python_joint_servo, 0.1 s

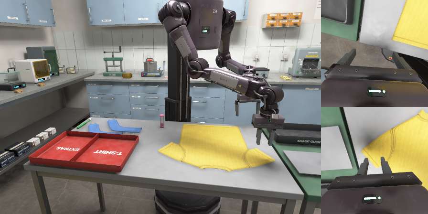R joints 25 -9 -11 54 20 -80 41, 561 -113 83, 0 0 -100, -74 -67 0, 36. L joints -18 23 -16 107 -44 -72 28, 319 173 77, 11 0 -99, -63 -77 -7, 110. Torso joints 930. Base. Camera 903 -929 509, -76 57 -32, 61 79 -2
right.servo_j([0.444, -0.157, -0.185, 0.941, 0.351, -1.393, 0.723])
right.gripper.move(0.036)
left.servo_j([-0.321, 0.393, -0.283, 1.875, -0.769, -1.253, 0.489])
left.gripper.move(0.110)
torso.move(0.930)
base.move(0.000, 0.000, 0.000)

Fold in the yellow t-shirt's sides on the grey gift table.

right.servo_j([0.443, -0.157, -0.186, 0.945, 0.352, -1.396, 0.723])
left.servo_j([-0.303, 0.276, -0.325, 1.883, -0.742, -1.392, 0.393])
